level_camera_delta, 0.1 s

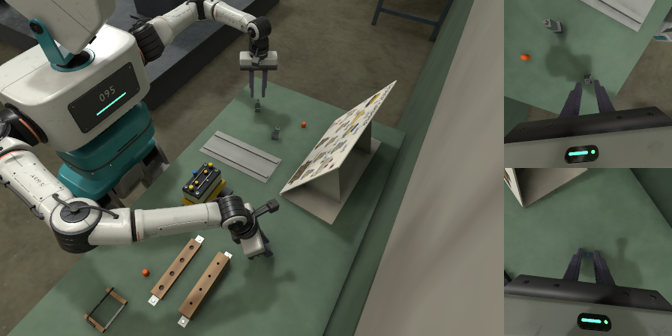R 46 855 364, 33 94 9, 25 0 -97, 27. L 27 787 959, 0 100 0, -100 0 -2, 31. Base. Camera 882, 0 80 60, 100 -1 0

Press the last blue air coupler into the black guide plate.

R500500500500500500479 B500500500
